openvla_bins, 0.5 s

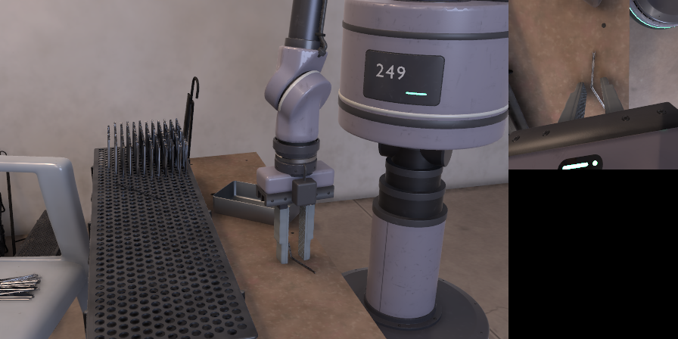R 62 132 935, 0 94 35, 94 -11 31, 26. Camera 465, 0 -94 -35

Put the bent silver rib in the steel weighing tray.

128 128 128 128 128 128 1
